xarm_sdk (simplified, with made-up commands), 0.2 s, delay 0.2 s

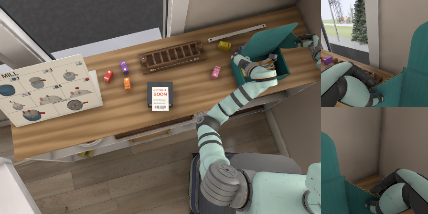R 678 -141 182, 38 56 -74, 83 -55 1, 0, tips 12 34 104, 18 44 105, 4 46 105. L 590 109 180, 64 -20 -75, -30 -95 0, 0, tips 12 -35 104, 17 -45 105, 3 -46 105. Base. Camera 87 424 1172, 24 2 -97, 7 -100 0
right.set_servo_cartesian([677.6, -141.3, 182.4, 179.3, -42.3, 56.9])
right.set_gripper_position(0)
right.move_thumb(12.2, 34.2, 103.6)
right.move_index(18.3, 44.5, 104.9)
right.move_middle(4.0, 45.9, 105.4)
left.set_servo_cartesian([590.2, 109.4, 180.4, -179.7, -41.8, -17.6])
left.set_gripper_position(0)
left.move_thumb(11.7, -34.9, 103.8)
left.move_index(16.8, -45.2, 104.6)
left.move_middle(2.8, -46.5, 105.4)
base.move(0.0, 0.0, 0.0)

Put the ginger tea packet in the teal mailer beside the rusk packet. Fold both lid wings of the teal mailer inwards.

right.set_servo_cartesian([656.6, -116.1, 181.2, 180.1, -42.4, 51.6])
right.move_thumb(14.1, 44.3, 99.9)
right.move_index(17.3, 36.3, 101.4)
right.move_middle(4.0, 40.9, 103.3)
left.set_servo_cartesian([589.2, 76.5, 177.9, -179.5, -42.2, -13.0])
left.move_thumb(14.0, -45.7, 99.5)
left.move_index(17.0, -37.4, 101.6)
left.move_middle(3.8, -41.0, 102.8)
base.move(0.0, -0.1, 0.0)
